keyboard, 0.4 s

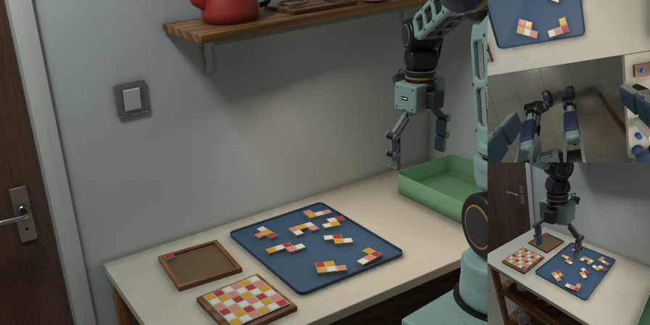R 346 549 1295, 0 100 0, 82 0 58, 138. Base. Camera 882, -3 38 93, 100 8 0

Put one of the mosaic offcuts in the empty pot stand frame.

B 10 1 -0.4
